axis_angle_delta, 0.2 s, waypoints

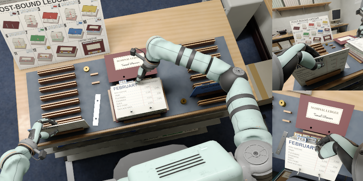R 431 -3 95, -67 56 -50, 48 -19 -86, 0, tips 17 49 94, 19 57 106, 4 56 107. L 313 339 132, 14 -61 -78, -99 -9 -11, 13, tips 13 -27 105, 17 -52 105, 4 -53 105. Base. Camera 57 90 1132, 32 -8 -95, -21 -98 1

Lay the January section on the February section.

right position: 0.0 0.0 0.0; rotation: -0.54 0.84 0.03 0.1; gripper: 0.0; thumb: 0.0 0.7 -0.5; index: 0.0 -0.3 -0.1; middle: 0.0 -0.7 -0.3
left position: -0.1 -0.2 0.0; rotation: -0.94 -0.32 -0.13 0.1; gripper: 1.3; thumb: 0.0 0.0 0.0; middle: 0.0 0.1 0.0
base: 0.0 0.1 0.0
